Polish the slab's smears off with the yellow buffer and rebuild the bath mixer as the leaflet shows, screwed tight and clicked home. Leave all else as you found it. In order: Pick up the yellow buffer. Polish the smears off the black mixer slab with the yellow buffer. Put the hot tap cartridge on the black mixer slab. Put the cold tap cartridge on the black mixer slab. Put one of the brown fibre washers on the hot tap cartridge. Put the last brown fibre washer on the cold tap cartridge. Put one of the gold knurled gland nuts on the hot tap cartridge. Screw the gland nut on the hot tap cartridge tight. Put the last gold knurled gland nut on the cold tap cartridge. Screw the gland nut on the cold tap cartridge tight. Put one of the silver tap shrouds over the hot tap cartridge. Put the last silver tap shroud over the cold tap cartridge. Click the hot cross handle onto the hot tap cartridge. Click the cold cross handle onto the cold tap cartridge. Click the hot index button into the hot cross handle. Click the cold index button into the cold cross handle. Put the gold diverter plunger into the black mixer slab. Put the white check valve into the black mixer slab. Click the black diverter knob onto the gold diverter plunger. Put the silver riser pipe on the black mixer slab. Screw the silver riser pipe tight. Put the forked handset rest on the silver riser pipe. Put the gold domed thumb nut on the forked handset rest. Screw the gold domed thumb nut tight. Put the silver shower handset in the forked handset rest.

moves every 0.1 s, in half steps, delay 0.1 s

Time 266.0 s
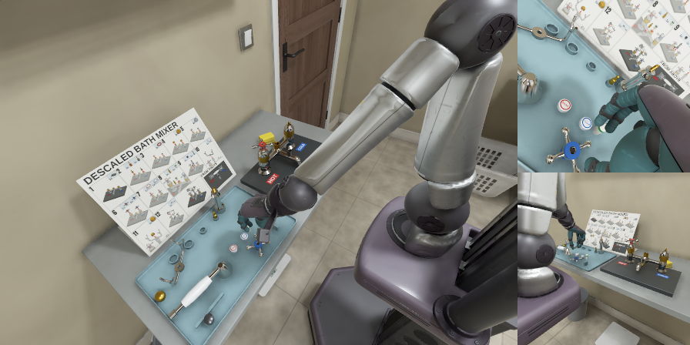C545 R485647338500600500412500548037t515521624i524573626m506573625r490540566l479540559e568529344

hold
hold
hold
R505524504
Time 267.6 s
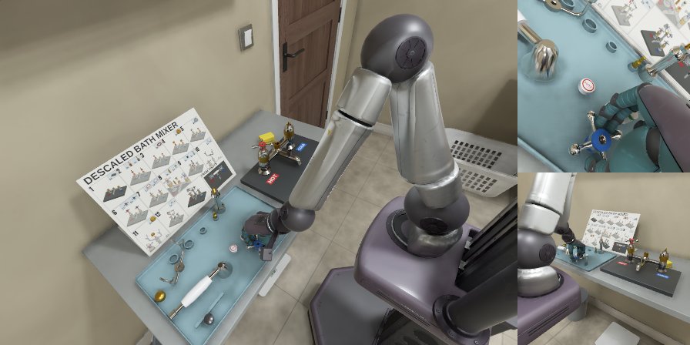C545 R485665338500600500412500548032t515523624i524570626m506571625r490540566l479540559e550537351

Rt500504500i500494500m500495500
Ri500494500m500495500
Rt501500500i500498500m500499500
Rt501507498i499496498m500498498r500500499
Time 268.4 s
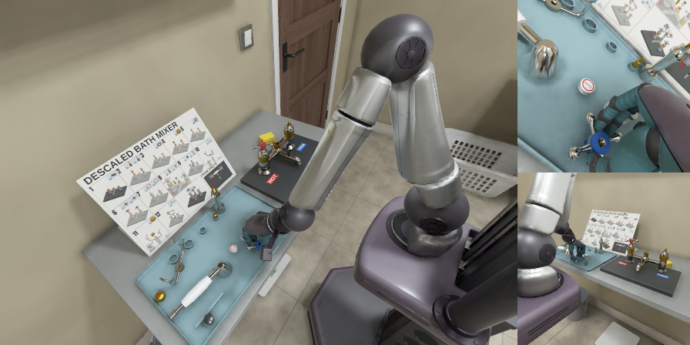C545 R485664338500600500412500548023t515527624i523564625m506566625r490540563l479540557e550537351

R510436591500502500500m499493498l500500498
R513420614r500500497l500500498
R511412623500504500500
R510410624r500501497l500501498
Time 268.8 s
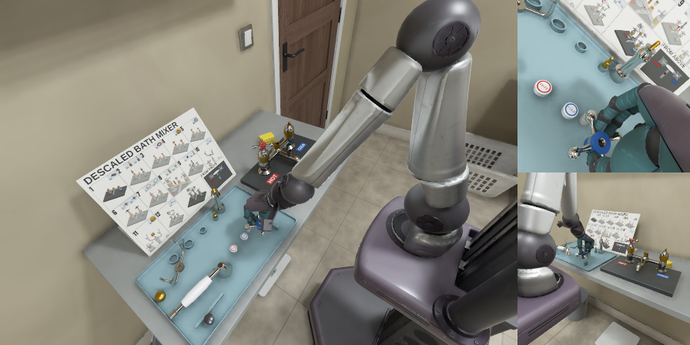C545 R486654353501600500413501549023t515527624i523564625m506566625r490540560l479540554e562532349

R511412623500504500500e578486504
R511414623e571492517
R514414625500502500500r500501498l500501498e562496521
R516416629500502500500
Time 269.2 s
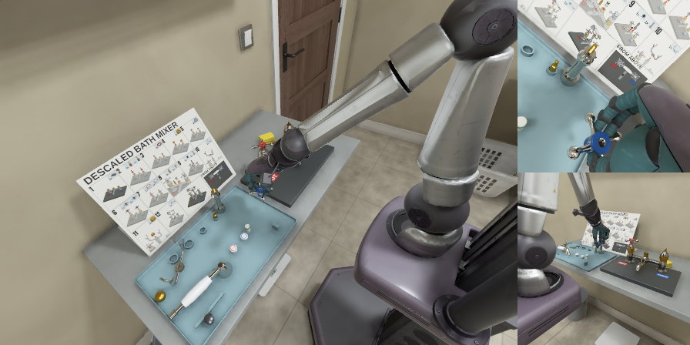C545 R487639374501600500414501551023t515527624i523564625m506566625r490541558l478541553e576529348

R521420636500502500500
R529426642500504500500r500502499
R538438646
R546450650500504500500
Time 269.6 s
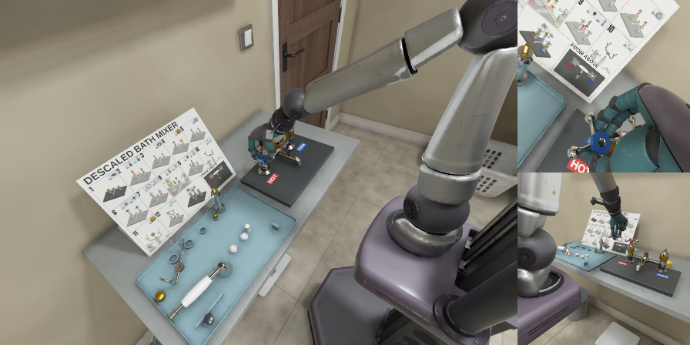C545 R490626397501600499415501553023t515527624i523564625m506566625r490543556l478542551e584529354

R554464649
R562478649500504497500e542534576
R566490647501504498500e543538579
R571498646500506500500
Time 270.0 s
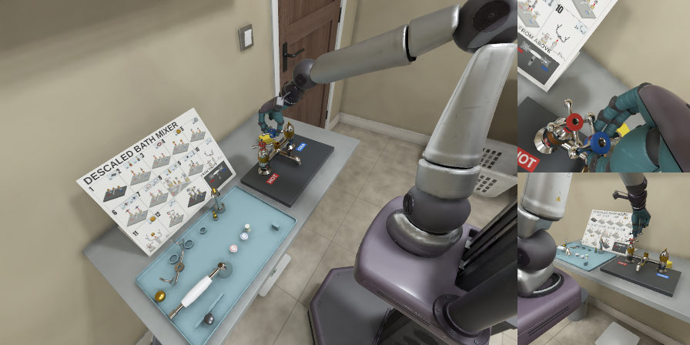C545 R499621422501600499416502554023t515527624i523564625m506566625r490543556l478542551e591533365

R572502645500506500500
R573506640500506500500
R560518615
R541538577
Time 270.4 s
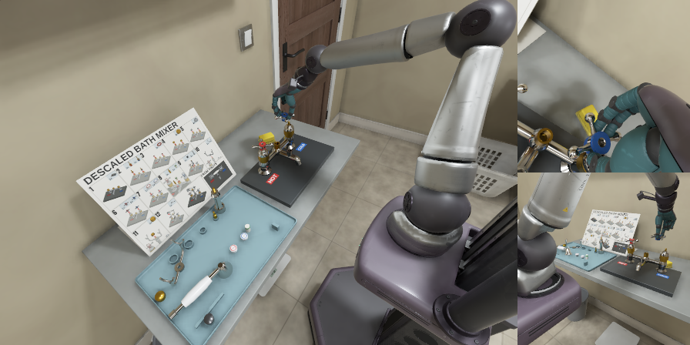C545 R511621447501600498418502557023t515527624i523564625m506566625r490543556l478542551e598541378

R521540539
R509526512501500498500
R502508501
hold
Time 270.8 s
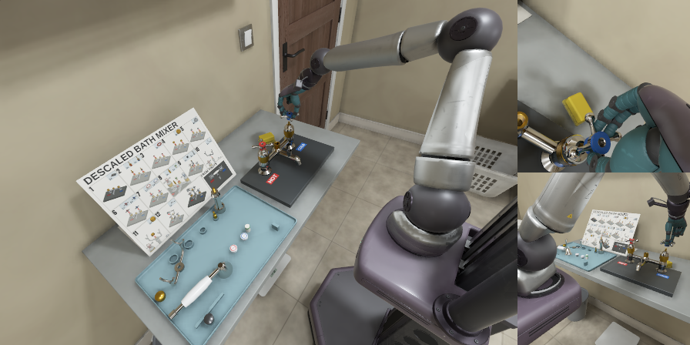C545 R515627455502600498418502557023t515527624i523564625m506566625r490543556l478542551e600546385

hold
R501498498
hold
hold
R501498496
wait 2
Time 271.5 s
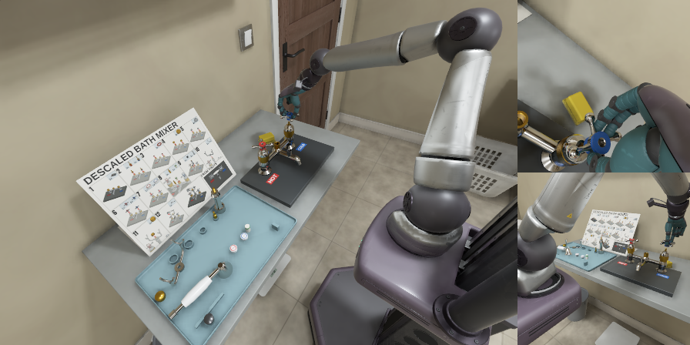C545 R515627454502600499418502557023t515527624i523564625m506566625r490543556l478542551e600546385

hold
hold
R498508496504496501500
R496516495507494501500
R498522496507494501500
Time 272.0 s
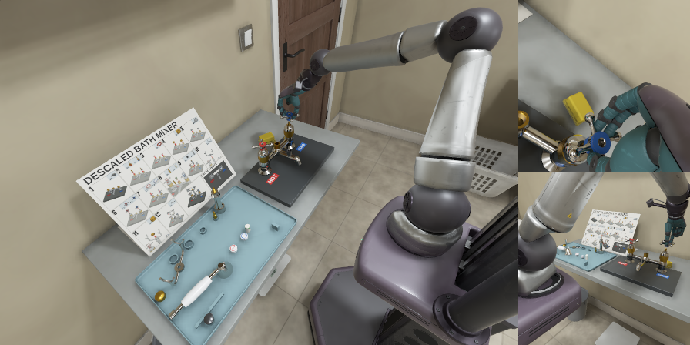C545 R515628454502600500418502557023t515527624i523564625m506566625r490543556l478542551e600546385

R500520497506496499500
R500512500
hold
hold
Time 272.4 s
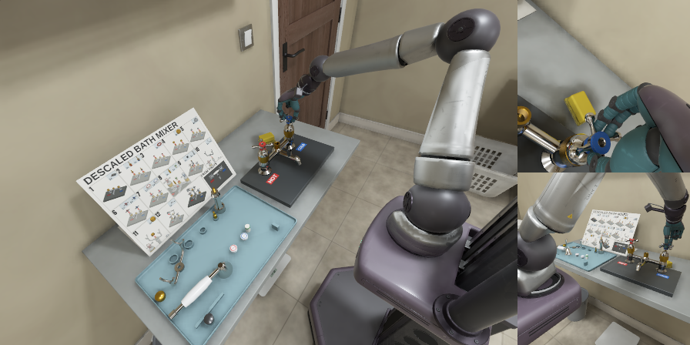C545 R514631454502600503416500555023t515527624i523564625m506566625r490543556l478542551e599547386

hold
Rt501512497i500495499m500494498
Rt500504499i500498499m500498499
Rt500499500i500501500m500501500
Rt500497500i500503500m500503500
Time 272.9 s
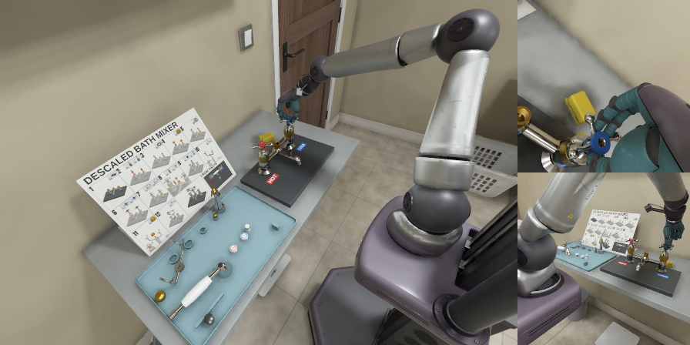C545 R514631454502600503416500555024t515526624i524564625m506566625r490543556l478542551e599547386

hold
hold
R502496497t500501500i500502500m500501500r500498502l500499502
R504478495498500503500t500500501i500503500m500501500r500499504l500499503
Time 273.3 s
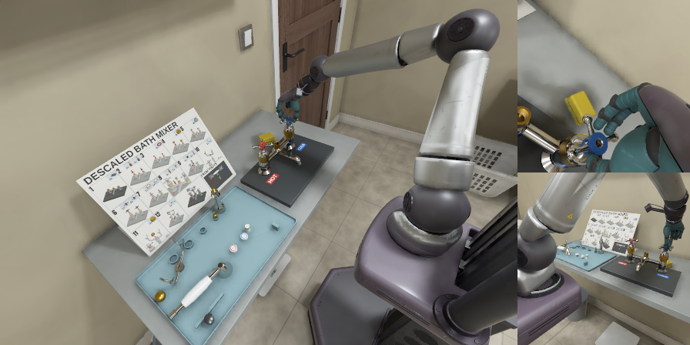C545 R514631454502600503416500555029t515524624i524567625m506569625r490543556l478542551e599547386

R505460494495500504500m500501500r500498507l501498506
R504460495495500504500l500499504
Rr500500504l500500503
Rr500500502l500500502
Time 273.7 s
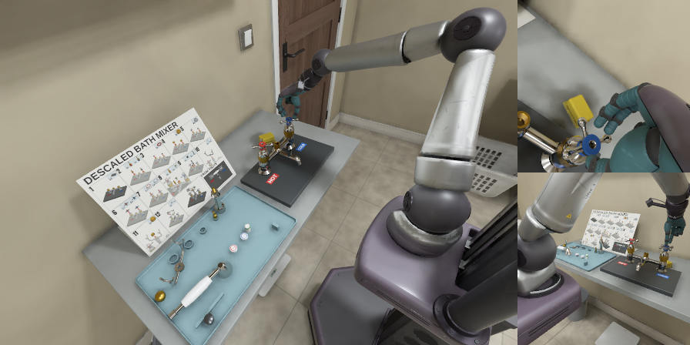C545 R515626454500600501416500555031t515524625i524570625m506570625r490541563l478540556e601546384

Rr500500502
R501498498
Rt500507499i500496500m500496500r500499502l501499502
hold
R501500498t500506500i500496500m500496500
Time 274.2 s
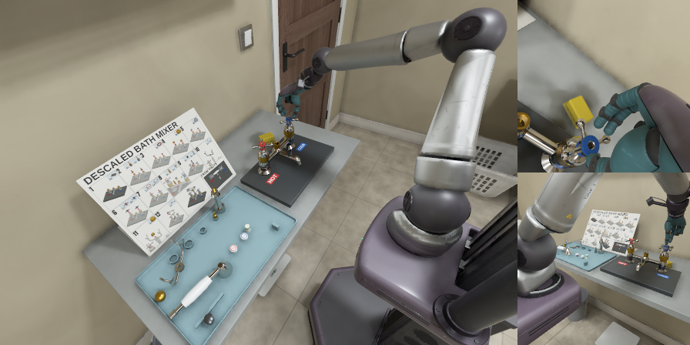C545 R515626454500600500416500555026t515527624i524568625m506568625r490540566l479539559e601546384

Rt500503500i500496500m500496500
Rt500503500i500496500m500496500
Rt500504500i500496500m500495500
Ri500495500m500495500
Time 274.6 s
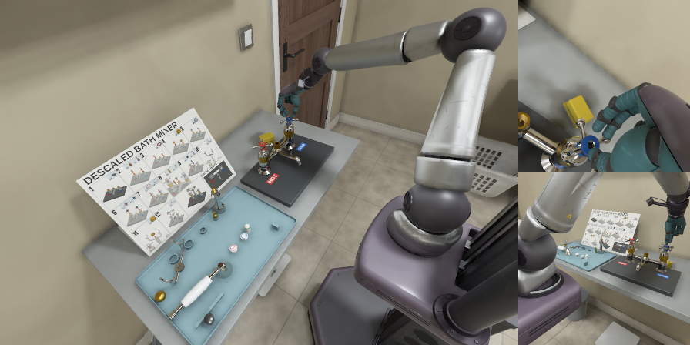C545 R515626454500600500416500555016t515532624i524563625m506563625r490540566l479539560e601546385

Rt500504500i500495500m500495500
Rt500504500i500495500m500495500
Rt500504500i500495500m500495500
Rt500504500i500495500m500495500
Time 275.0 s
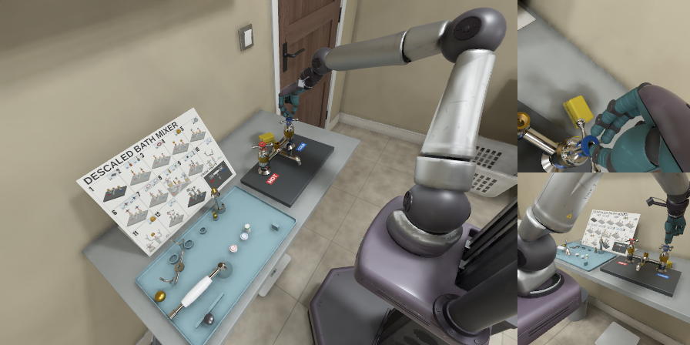C545 R515626454500600500416500555005t515537624i524557625m506556625r490540566l479539560e601546385

Rt500504500i500495500m500495500
Rt500504500i500496500
Rt500503499i500498499m500498499
Rt501509497i499495498m499496498r500500498l500501498
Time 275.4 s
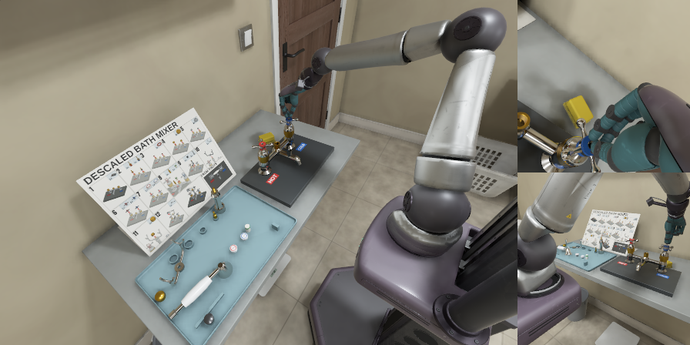C545 R515626454500600500416500555000t515541624i524551625m506551625r490540566l479539560e601546385

Rt501515494i498493497m499493496r500500497l501500497
Rt501506498i499497499m500496499l501500497
Rt500503500i499498500m500498500r500500497l501500497
R501502498r500500497
R501508498t500504499l500501498e507508508
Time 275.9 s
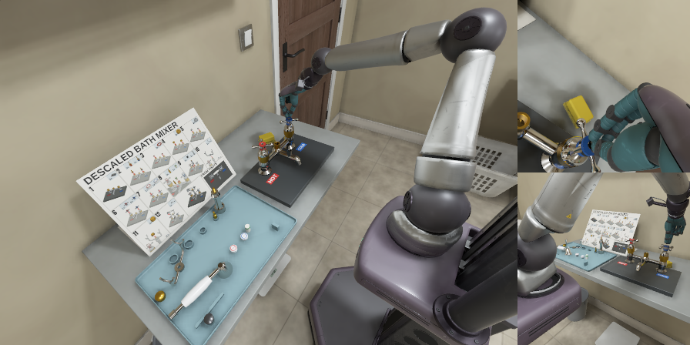C545 R515626454500600500416500555000t515542624i523551626m506550625r491540562l479539556e601546385

R502516497t500503499i500498499r499501499e505510509
R502518497r499501500l500500501e504508508
R504518495t500504499i500498499r500501501
R504518495l500500501
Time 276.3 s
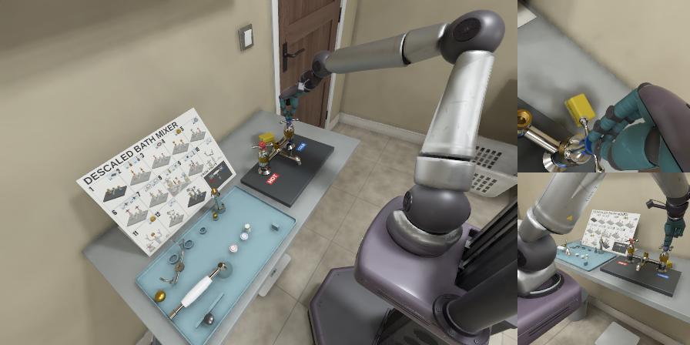C545 R515628454500600500416500555000t515542625i524551625m506550626r490541561l479540555e602547386

R506524495t501509497i499495499m500496498
R506530495t502514494i498493497m500493496r500500499l500501499
R506532495t502513495r500500497l500501498
Rt501512496i498495498m499495498
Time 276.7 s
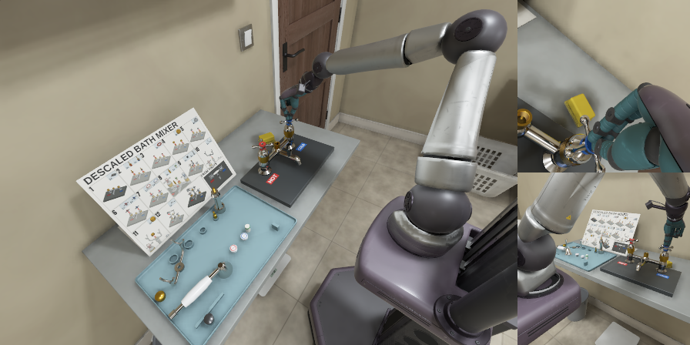C545 R515629453499600501416499555000t515543624i524550625m507550625r490541561l479540555e602547386

Rt502514495i498493498m499494497r499501498l500500498
Rm499494497r499501498
Rt501510497i498495498m499495498
Rt501507497i498497498m499497498r500501500
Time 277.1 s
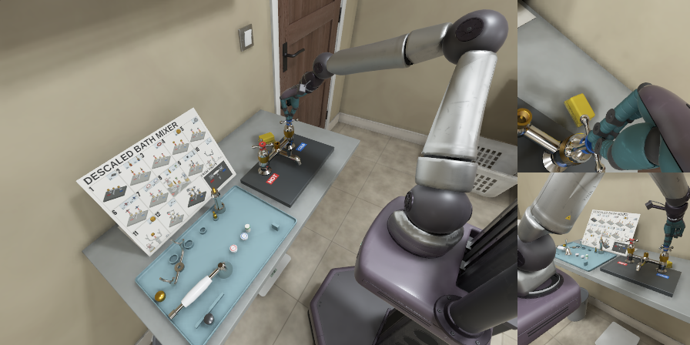C545 R515629453499600501416499555000t515544624i524550625m507550625r490542558l478541553e602547386

R504522495t501506498i499498499r500500501l501500501
R501488493t501500499i501505501m500502499r500500502
R493450479t501488501i501513501m501512501r500499504l501498503
R476438443500506500500t501480501i500515500m500518501r500500504l500499506
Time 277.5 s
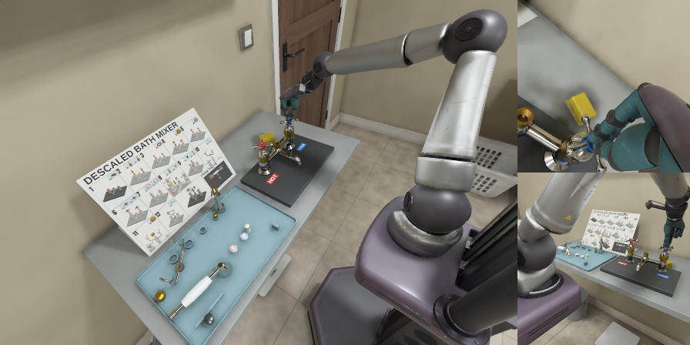C545 R515628453500600500416500555000t514543624i524551626m506552625r490542559l479540554e602547385

R458446401502514501500t500482501i500517499m500516501r500499506l500499505
R447474370500518500500m500509500r500498504
R442488359500520500500r500499503
R444492357500520500500r500500501
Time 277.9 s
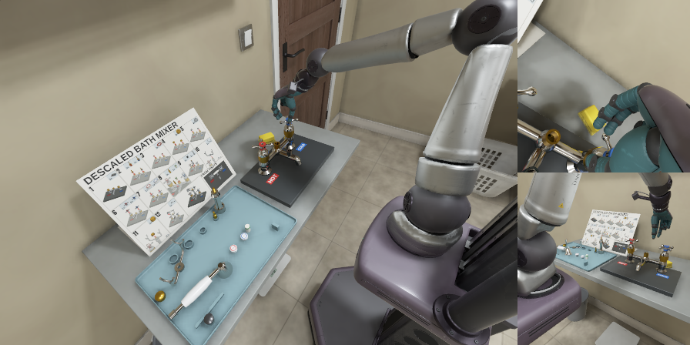C545 R508620437500600500421500561031t515524625i524569626m506570626r490540566l478539559e597538373

R444494357500520500500
R444500357499518502500e454468403
R442504359499518502500e463480421
R442512359499518502500e469488438
